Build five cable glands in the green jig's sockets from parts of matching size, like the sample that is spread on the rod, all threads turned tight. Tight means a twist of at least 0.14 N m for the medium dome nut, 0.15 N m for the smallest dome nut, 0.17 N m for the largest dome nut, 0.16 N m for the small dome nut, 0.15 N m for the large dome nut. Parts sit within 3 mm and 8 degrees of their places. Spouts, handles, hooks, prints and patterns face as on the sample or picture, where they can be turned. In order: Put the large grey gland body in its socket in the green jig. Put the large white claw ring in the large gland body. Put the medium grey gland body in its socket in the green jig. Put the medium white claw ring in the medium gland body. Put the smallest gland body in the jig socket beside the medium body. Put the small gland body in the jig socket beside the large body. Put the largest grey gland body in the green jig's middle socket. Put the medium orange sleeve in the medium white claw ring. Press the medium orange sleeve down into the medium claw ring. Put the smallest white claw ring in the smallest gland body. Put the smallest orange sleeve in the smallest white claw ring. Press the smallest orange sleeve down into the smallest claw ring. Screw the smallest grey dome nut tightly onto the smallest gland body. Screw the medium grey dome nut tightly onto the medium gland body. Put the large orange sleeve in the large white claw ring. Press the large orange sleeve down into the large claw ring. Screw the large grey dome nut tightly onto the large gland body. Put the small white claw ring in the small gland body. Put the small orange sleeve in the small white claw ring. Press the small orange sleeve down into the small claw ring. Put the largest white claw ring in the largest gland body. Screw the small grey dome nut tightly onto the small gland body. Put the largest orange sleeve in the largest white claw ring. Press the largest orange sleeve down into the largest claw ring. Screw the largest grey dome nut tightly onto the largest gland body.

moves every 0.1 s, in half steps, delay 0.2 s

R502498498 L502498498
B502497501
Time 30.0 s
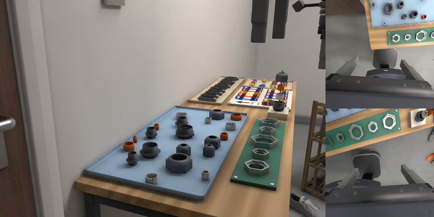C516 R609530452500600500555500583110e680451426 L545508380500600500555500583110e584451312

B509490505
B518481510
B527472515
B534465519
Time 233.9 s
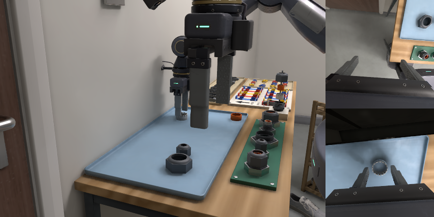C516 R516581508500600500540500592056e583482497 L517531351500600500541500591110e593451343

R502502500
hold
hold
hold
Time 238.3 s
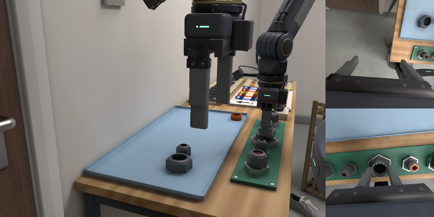C516 R570575446499600500539500592041e610453471 L517531351500600500541500591110e592451344

R502500502500500500508
hold
hold
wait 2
R500488500
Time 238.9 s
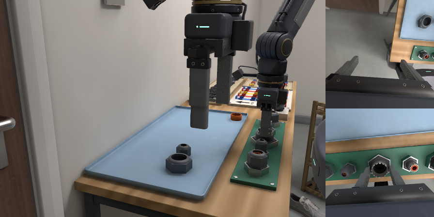C516 R570575446499600500539500592049e610453471 L517531351500600500541500591110e592451344

R496468499500498500500
R474460492500494500500
R439468483500488500500
R411482478500486500497
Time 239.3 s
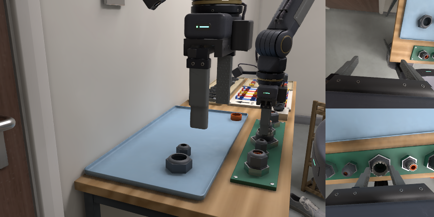C516 R568570445499600500538500593049e612453473 L518531351500600500541500591110e592451343

R401492477500484500500
R403496477500484500500
R403498475500482502500
R403500475500482502500
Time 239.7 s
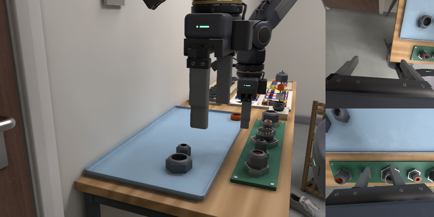C516 R550567441500600500528500596049e600459470 L517531351500600500541500591110e592451343

R405502477500484502500
R403508477498484500500
R407514478498484500500
R422520482500486502500
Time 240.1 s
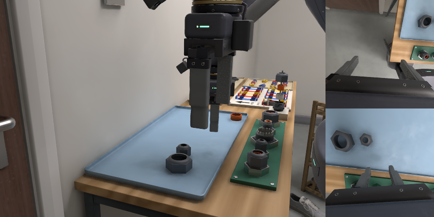C516 R526568434500600500514500599046e585469465 L517531351500600500541500591110e593451343

R449524486500488502500
R475520494
hold
R498500500
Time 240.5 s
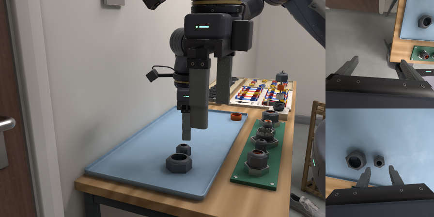C516 R513573431501600500506500600046e576479461 L517531351500600500541500591110e593451343

R502498500
hold
R504508501
R505524503
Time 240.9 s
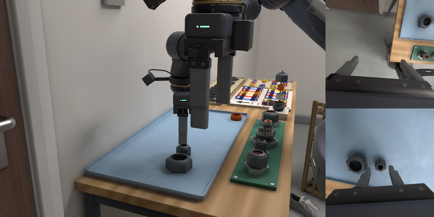C516 R513574431500600500506500600046e576480461 L517531351500600500541500591110e593451343

R507534503
R504534501500498502500
R502526502
R502516502500500500500
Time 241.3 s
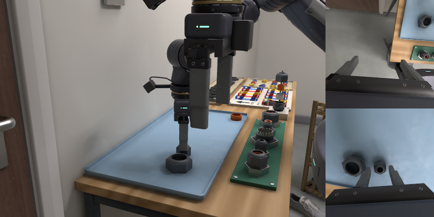C516 R513581431500600500505500600046e575482461 L517531351500600500541500591110e593451343

R502508502500500500478
R502504502
hold
hold
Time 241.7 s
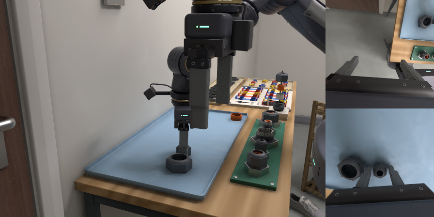C516 R513583432500600500505500600046e574483461 L517531351500600500541500591110e593451343

R502498500
hold
hold
hold
R502498502500500500490
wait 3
R502476500
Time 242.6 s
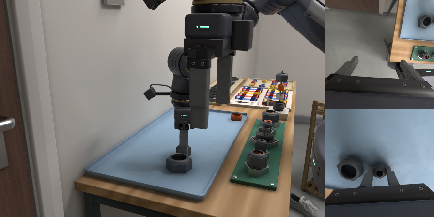C516 R513583432500600500505500600032e574483461 L517531351500600500541500591110e593451343

R506454501
R520434509500488500500
R537428518500476500500
R562444531500470500500e548450547
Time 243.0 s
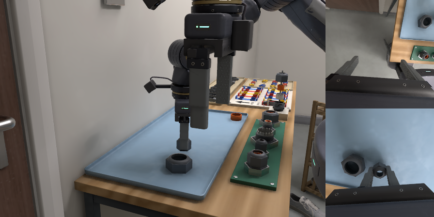C516 R515575432500600500502500600032e577478462 L517531351500600500541500591110e593451343

R579468538500470500500
R586486543500468498500
R588494545500466498500
R588498545500466500500
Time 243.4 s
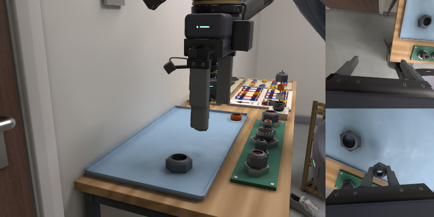C516 R530566440499600500478500598032e589467473 L517531351500600500541500591110e593452343

R588498545500464500500
R590500544502464500500
R588500545502464498500
R588500543500466498500
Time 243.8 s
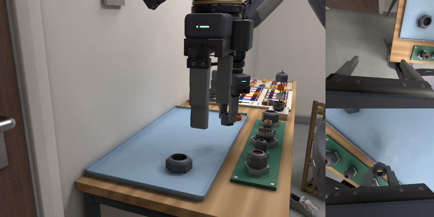C516 R549566450499600500453499588032e602460482 L517531351500600500541500591110e593452343

R588500545500466500500
R586502543500468500500
R581504540500470500500
R566508532500476500500
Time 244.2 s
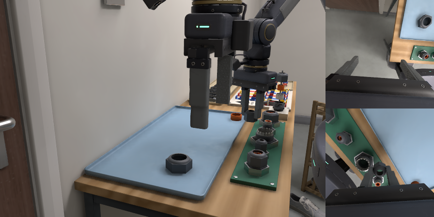C516 R567567459499600500432500573032e617455490 L518531351500600500541500591110e593452343

R546508523502482498500
R524506510
R509500503500498500500
hold
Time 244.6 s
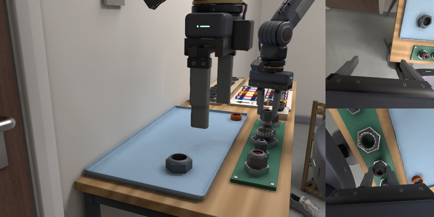C516 R578568464500600500422500563032e625454492 L517531351500600500541500591110e592452343

hold
R507502507
R510502513502500498500
R510506511
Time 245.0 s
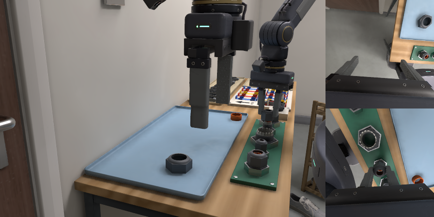C516 R578569465500600500422500563032e626454493 L517531351500600500541500591110e593452343

R505510503
R502514500
R502512500
R502512502
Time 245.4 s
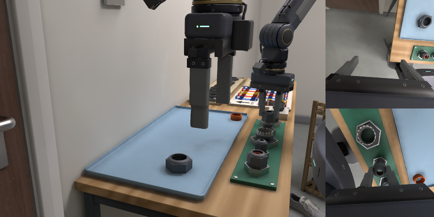C516 R579571466501600501422500563032e624454493 L517531351500600500541500591110e593452343

R502514500
R502514500
R502512500
hold
